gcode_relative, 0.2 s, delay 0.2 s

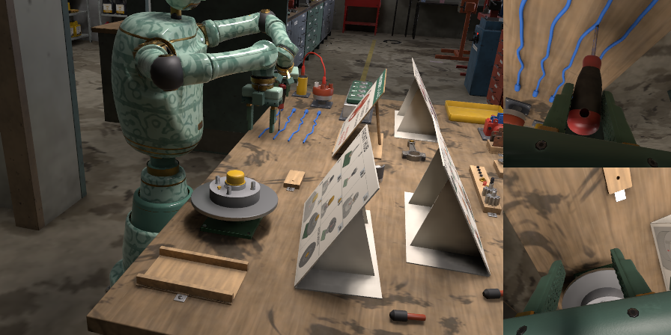R 429 -325 210, 1 0 -100, 99 -16 1, 56. L 422 254 170, -8 46 -89, -98 -18 0, 33. Base. Camera 636 -1743 684, -15 91 -39, 98 18 4

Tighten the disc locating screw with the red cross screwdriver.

T1 G91 G1 X0.0 Y0.0 Z0.0 A0.0 B0.0 C0.0 S55.4
T2 G91 G1 X-0.2 Y0.4 Z-3.0 A-3.8 B-1.2 C-0.3 S29.3
